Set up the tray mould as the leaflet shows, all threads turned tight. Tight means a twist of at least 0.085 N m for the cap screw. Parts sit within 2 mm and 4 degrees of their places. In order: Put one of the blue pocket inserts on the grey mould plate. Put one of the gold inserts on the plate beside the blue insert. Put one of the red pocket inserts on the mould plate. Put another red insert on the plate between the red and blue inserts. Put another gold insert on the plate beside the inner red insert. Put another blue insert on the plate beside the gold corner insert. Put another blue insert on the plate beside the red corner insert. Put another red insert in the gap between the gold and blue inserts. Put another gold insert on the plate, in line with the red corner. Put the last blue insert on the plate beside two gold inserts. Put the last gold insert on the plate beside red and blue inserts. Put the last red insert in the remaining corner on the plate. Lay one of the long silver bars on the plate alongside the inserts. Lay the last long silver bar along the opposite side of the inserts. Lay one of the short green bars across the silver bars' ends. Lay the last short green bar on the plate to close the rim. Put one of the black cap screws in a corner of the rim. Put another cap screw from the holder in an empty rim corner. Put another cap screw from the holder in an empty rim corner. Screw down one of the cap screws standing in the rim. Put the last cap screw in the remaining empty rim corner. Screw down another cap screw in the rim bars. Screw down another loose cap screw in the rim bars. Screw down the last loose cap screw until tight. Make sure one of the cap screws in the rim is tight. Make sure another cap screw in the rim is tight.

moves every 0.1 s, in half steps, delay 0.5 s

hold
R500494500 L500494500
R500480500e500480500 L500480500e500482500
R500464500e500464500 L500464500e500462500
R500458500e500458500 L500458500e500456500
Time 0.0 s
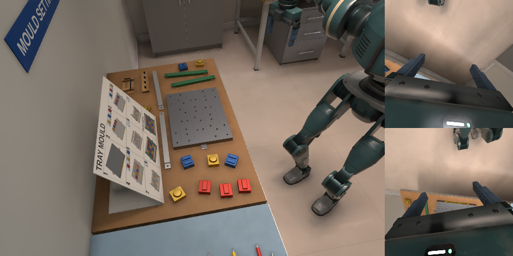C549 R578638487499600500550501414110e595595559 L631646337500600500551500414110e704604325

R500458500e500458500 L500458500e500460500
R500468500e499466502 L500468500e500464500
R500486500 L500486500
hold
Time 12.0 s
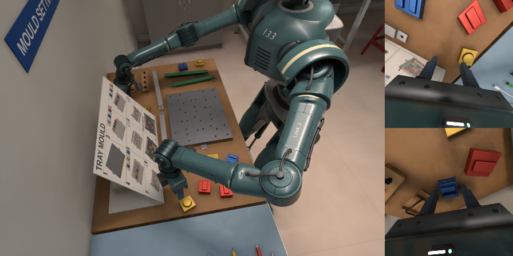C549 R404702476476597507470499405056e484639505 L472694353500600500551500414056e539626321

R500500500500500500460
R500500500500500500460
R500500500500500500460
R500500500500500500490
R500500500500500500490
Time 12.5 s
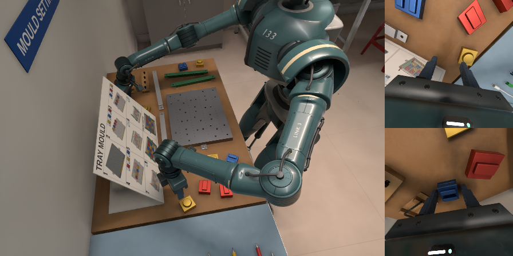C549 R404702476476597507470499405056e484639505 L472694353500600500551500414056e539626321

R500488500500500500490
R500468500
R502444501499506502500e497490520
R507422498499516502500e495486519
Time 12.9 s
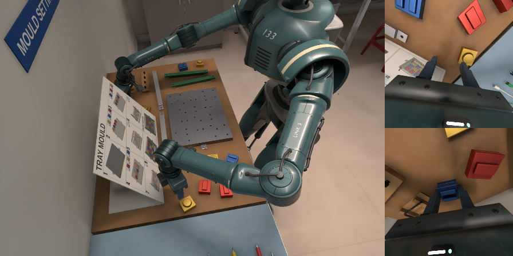C549 R404702476476597507470499405042e484639505 L472694353500600500551500414056e539626321

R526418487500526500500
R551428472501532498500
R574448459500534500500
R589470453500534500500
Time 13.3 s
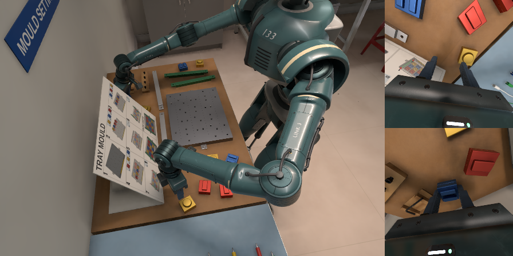C549 R404696476475597507468499405042e484638508 L472693353500600500551500414056e539626321

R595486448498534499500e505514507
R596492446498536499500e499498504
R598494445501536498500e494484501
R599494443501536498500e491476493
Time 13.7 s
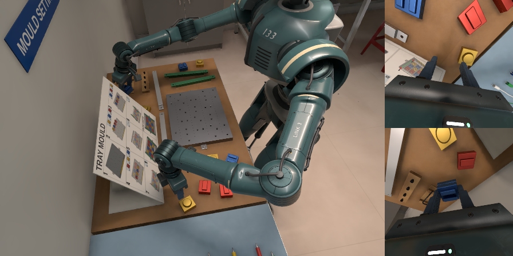C549 R415680470477597512448498415042e484637513 L472694353500600500551500414056e539626321

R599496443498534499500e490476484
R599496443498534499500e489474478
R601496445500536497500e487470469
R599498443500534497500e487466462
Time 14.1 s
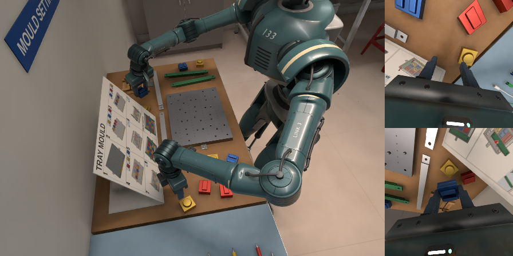C549 R436678459481597517427497431042e485637514 L472694353500600500551500414056e539626321

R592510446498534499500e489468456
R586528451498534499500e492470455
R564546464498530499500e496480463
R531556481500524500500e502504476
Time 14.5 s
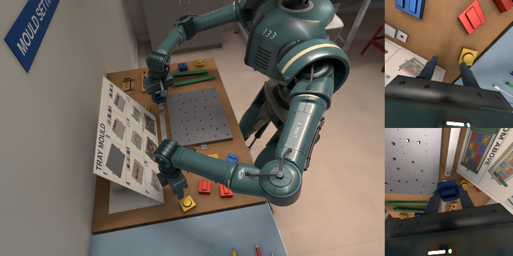C549 R460677446487597521410497456042e482631509 L472694353500600500551500414056e539626321

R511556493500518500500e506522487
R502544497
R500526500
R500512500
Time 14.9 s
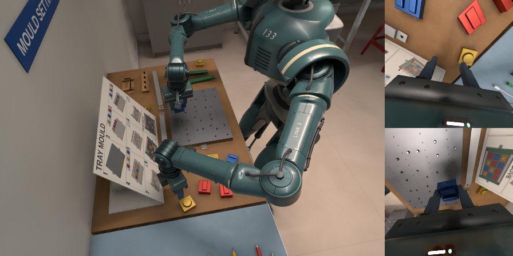C549 R477684437493597522403498478042e480625500 L472693353500600500551500414056e539626321

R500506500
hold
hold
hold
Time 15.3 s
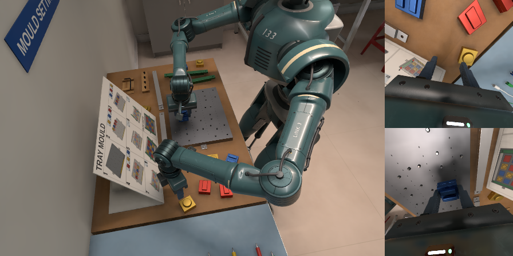C549 R477692436494597523401498483042e481629498 L472693353500600500551500414056e539626321

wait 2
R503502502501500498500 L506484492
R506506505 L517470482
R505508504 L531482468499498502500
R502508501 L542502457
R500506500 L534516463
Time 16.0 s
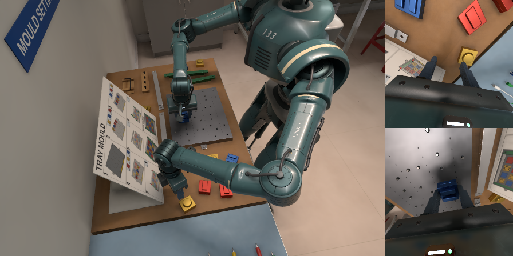C549 R477693436494597523401498483042e481630498 L472694353500600500551500414056e539626321

R500506500 L520518478
R500506500 L507514491
R501508498 L502508497
R501512498
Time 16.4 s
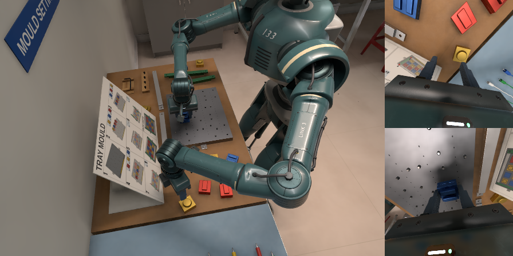C549 R478694437495597523401499483042e482631499 L477690348499600500552500415056e547623317

R500514500
R500508500
hold
L500502500
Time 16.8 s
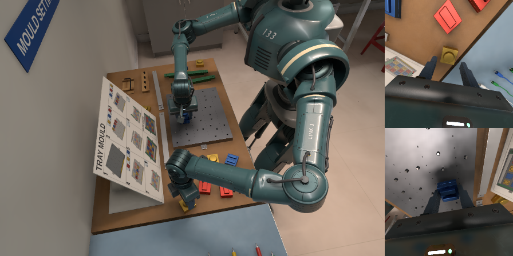C549 R478696437495597523401499483042e482631498 L481693344499600500552500415056e550624316

hold
L500500500
hold
L500508500
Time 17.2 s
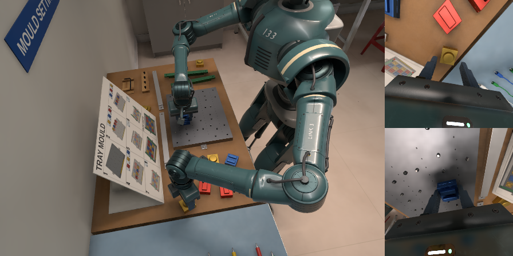C549 R478698437495597523401499483042e482632498 L481693344499600500552500415056e550624316

L499524502
L499536502
L499540502501502498500
L500534500
L500526500
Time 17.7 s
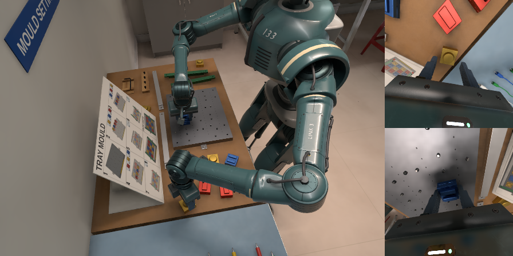C549 R478698437495597523401499483042e482632498 L481694344499600500552500415056e550624316

L500518500
hold
hold
hold
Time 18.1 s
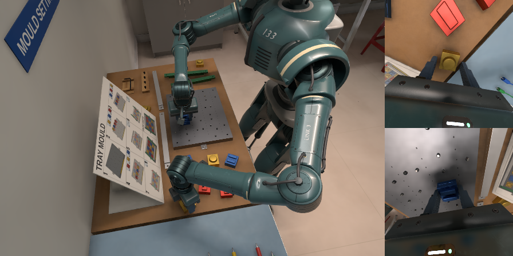C549 R478698437495597523401499483042e482632498 L481702344500600500551500414056e548627318

R500500500
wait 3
R500500500500500500510 L500500500500500500460
R500500500500500500504 L500500500500500500460
L500500500500500500460
L500500500500500500460
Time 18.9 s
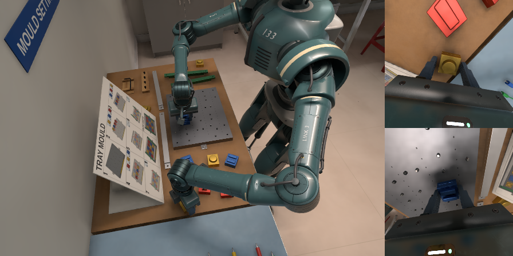C549 R478698437495597523401499483042e482632498 L481704344500600500551500414056e548628318

L500500500500500500490
L500500500500500500490
L500500500500500500490
hold
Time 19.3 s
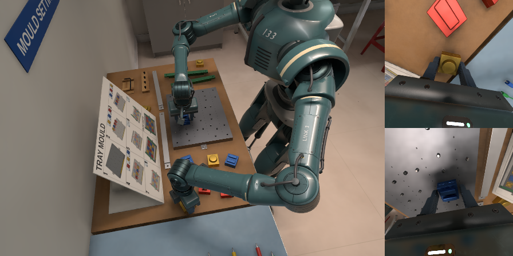C549 R478698437495597523401499483052e482632498 L481704344500600500551500414042e548628318

R500492500 L500492500
R500472500 L500472500
R491452505496506499500 L498452512502492501500
R472442519484518498500 L499442540502478501500
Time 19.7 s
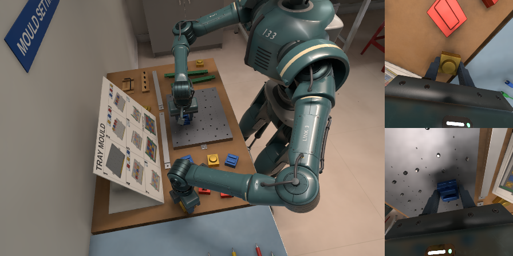C549 R478698437495597523401499483046e482632498 L481704344500600500551500414041e548628318

R450446537474530497500 L498446570500464500500
R429466551467540499500 L496466594498456499500
R413484558462546503500 L495482612500452500500
R407496562459546506500 L496490614502452501500
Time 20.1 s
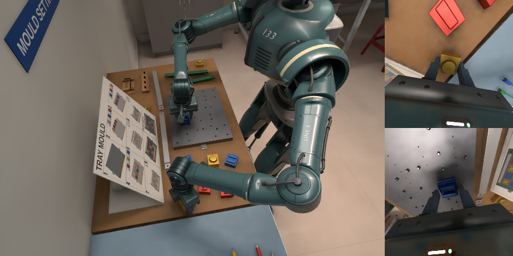C549 R477692437495597522401499485046e481629500 L481699345500600501553501415041e549626317

R406498560460546509500 L497492613500452500500
R399498560462548513500 L497492616501450498500
R395500552466544514500 L496492614503450500500
R388498538472536516500 L496494614500450500500
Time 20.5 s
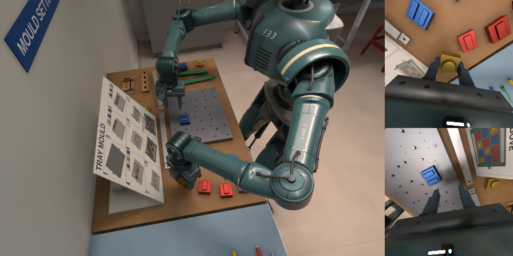C549 R460683449498600494402499518046e483627521 L480690368499600500580501439041e541627321

R389498517482526513500 L497494613500452500500e435520568
R393502489492512507500 L496496607502454501500e441516571
R406510471 L497500600502456501500
R429522467 L498508583501462498500
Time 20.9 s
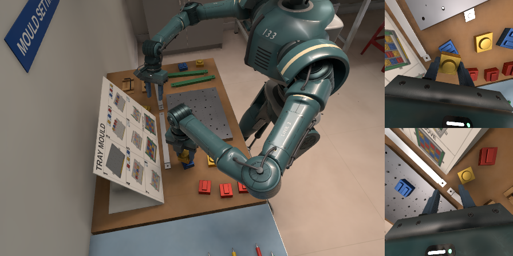C549 R440683460485595472412501548046e490630538 L480689390500600500595500469041e527633331

R454534474 L499516558501472498500
R480536484 L499524530500486500500
R498530493 L501526508
R502518497500500500500 L502518501502498501500
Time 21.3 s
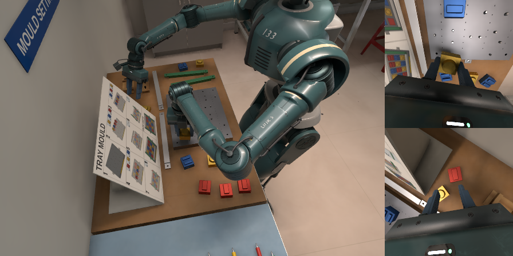C549 R417683459477591466418501558046e486631528 L479688414499600500600501503041e514637347

L500508500
L498502499500500500500
R501500498
hold
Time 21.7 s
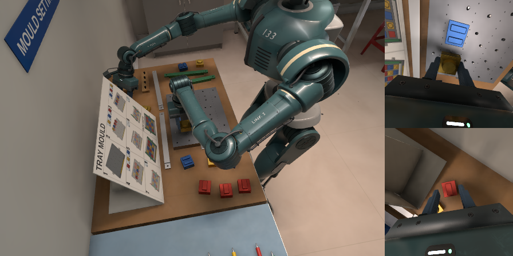C549 R410691456476591466418500557046e484634519 L479693422500600500599500516041e511641354

hold
hold
R500516500500500503510 L503506500
R501532498 L504510498500502500500
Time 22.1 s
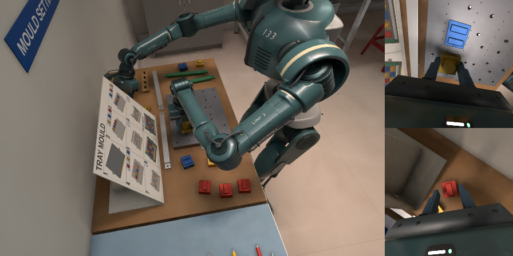C549 R410691456476591466418501558046e484634519 L479694422500600500599500517041e511641354

R501540498500502500500 L504510498
R501540498 L501508498
R500532500 L500508500
R500522500 L500508500
R500512500 L502510501
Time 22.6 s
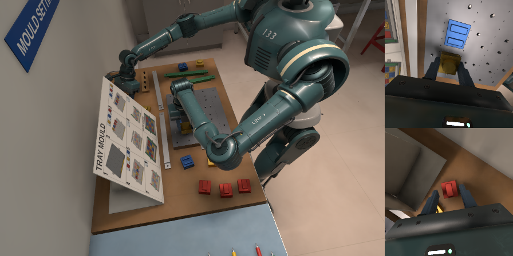C549 R410696456475591466418500558056e485636518 L480695422499600500599500516041e512642354

L500512500
hold
hold
hold
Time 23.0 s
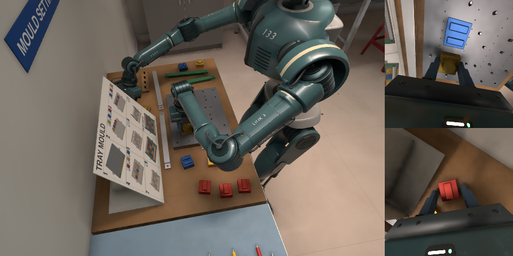C549 R410702456475591466419500558056e485639516 L480698422500600500599500516041e512643354

R500498500500500500460 L500502500499500502510
R500498500500500500460 L500502500499500502504
R500500500500500500460
R500500500500500500460
R500500500500500500490
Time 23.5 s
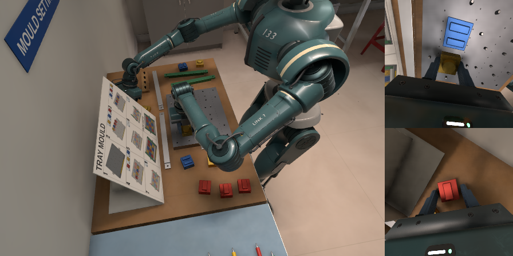C549 R410703456475591466419500558056e485639516 L480699422500600500599500516041e512643354

R500500500500500500490
R500488500500500500490 L500486500
R500468500 L500464500
R509444505 L511450486503502500500
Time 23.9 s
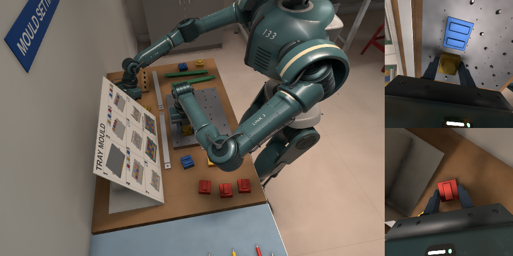C549 R410702456475591466419500558042e485639516 L480699422499600500599501516045e512643354

R524430514 L533450462508504499500
R549434521500492500500 L551464439514504501500
R581456526500480500500 L564484423516504502500
R605478525500470500500 L572498417514506501500
R616490521500458497500 L573502415514506501500
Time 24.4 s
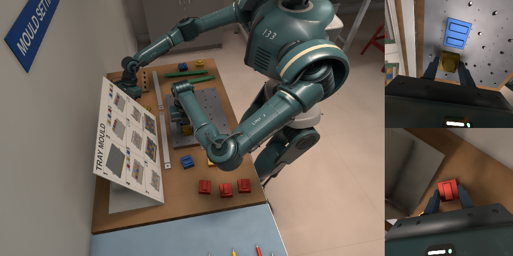C549 R411698456475591466419500558042e485636519 L480694422499600500599501516045e512641352

R617496517500452497500 L570504415516506500500
R620500514501450498500 L573506412517506501500
R618502510501450498500 L573504412517506501500
R615504510500450497500 L573504412516504500500
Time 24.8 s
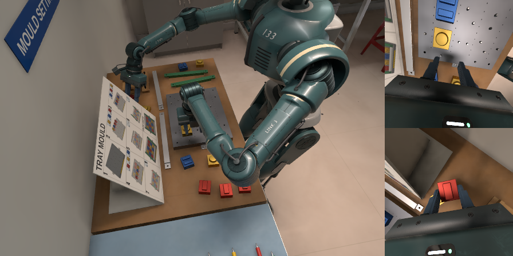C549 R428685462479591463412499547042e491633537 L494688405498599512599501512045e529637331

R599510510498456499500 L570504415513504500500
R582518509498464499500 L569504417513506500500
R558524508501474498500 L563504425513506500500
R526528503501488498500 L551504436513504500500
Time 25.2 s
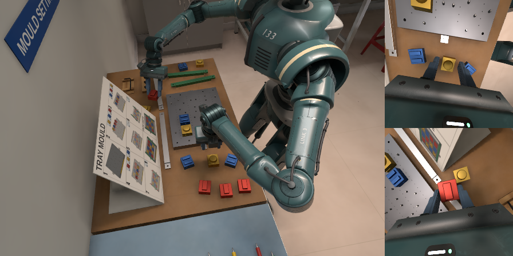C549 R451685465492591460401499517042e499632550 L508688388498597524600501508045e559627314

R507526501500496500500 L538508449508504499500
R500516500 L526512467506502499500
L515512484
L505510494
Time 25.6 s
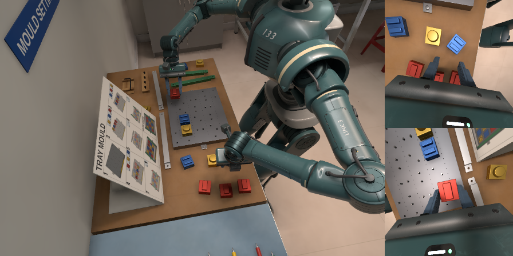C549 R472688467505591459401499485042e505633556 L525689368498593536600500504045e584608312

R500500500
L500502500
hold
R500500500
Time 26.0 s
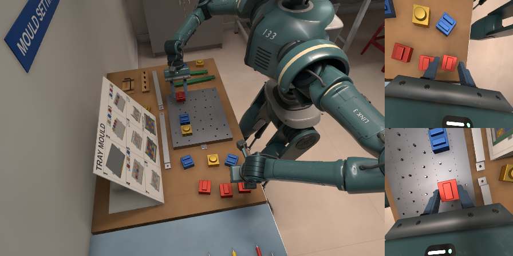C549 R473692467506591459401499483042e505634555 L531691360499591541600500503045e591601314

hold
hold
hold
R500504500 L502516501500502500510
R500510500 L502534501
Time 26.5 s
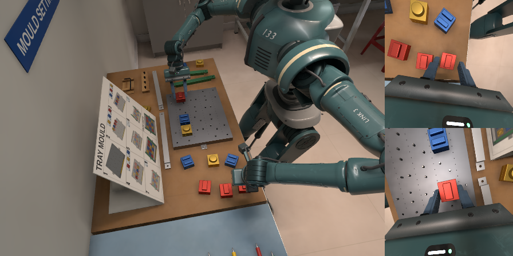C549 R473692467506591459401499484042e505634556 L531692360499591541600500503045e591602314

R501510498 L500544500
R500508500 L501544498
R500508500e497496498 L501534498
R500508500 L500522500
R500510500498500499500 L500512500
R502514501
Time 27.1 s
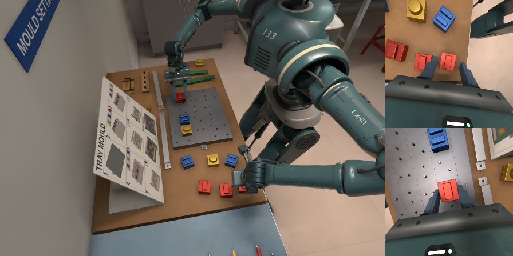C549 R473694467506591459401499484042e505635555 L531697360499591541600500502055e588605313

R500508500
hold
hold
R500502500500500500510 L500500500500500500460
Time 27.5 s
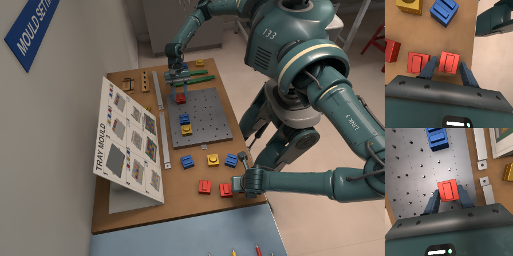C549 R473696467506591459401499484042e505635555 L531704360499591541600500502055e585607312

R500502500500500500504 L500500500500500500460
L500500500500500500460
L500500500500500500460
L500500500500500500490
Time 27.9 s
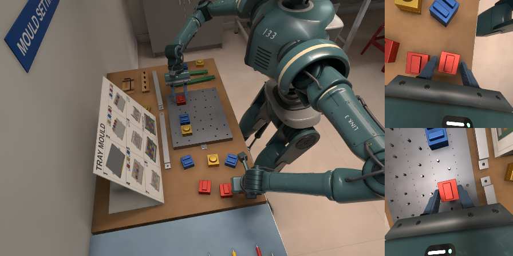C549 R473697467506591459401500484042e505635555 L531704360499591541600500502055e585607312

L500500500500500500490
R500488500 L500486500500500500490
R500466500 L500464500
R506452518503500500500 L490448515
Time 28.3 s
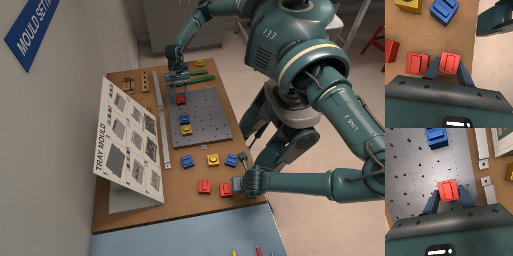C549 R473697467506591459401500484046e505635555 L531704360499591541600500502042e585607312

R512452546507502501500 L475440541502498501500
R520466575512504502500 L456450568502496501500
R528484596516504502500 L445470589500494500500
R530498606517504501500 L437486598
R531506609517506501500 L437492601502496501500e401582505
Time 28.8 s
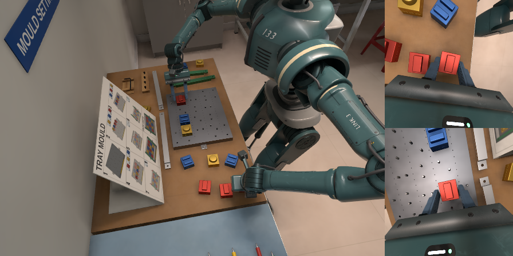C549 R473693467507591459401500483046e506633557 L531699360499591540600500502042e587605313

R531508609516506502500 L437494601502494501500e392574516
R531508612517504501500 L437494601500494500500
R531508612517504501500 L437494601500494500500
R531506612517506501500 L436494603502494501500
